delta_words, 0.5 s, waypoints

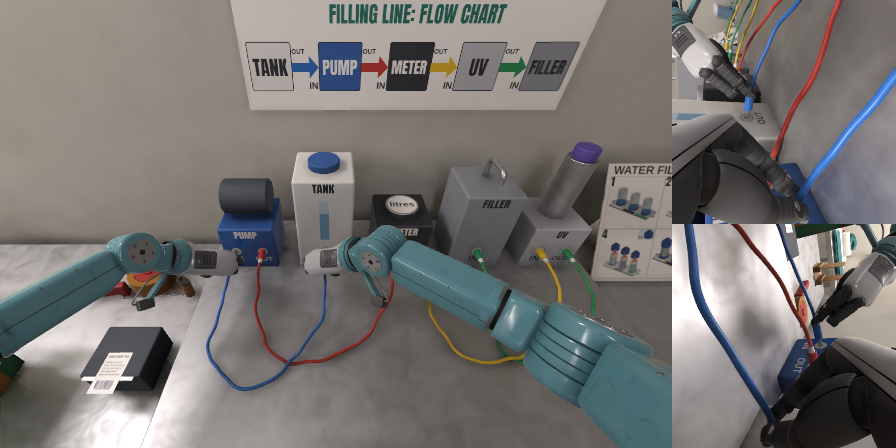R -26 534 462, 1 80 60, -100 0 1, 0, tips 14 37 125, 16 56 126, 7 44 66. L -241 535 461, -4 80 60, -100 -1 -6, 0, tips 15 -36 126, 17 -54 126, 6 -44 66. Base. Head 0 41. Camera 600, 0 66 76, 100 0 0

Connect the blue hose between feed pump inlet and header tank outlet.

R right 4 up 1 away 24 tipaway 0t502521492i503480492m500501496 L left 2 up 4 away 25 tipaway 0t503475491i504522491m500499497 B500500500
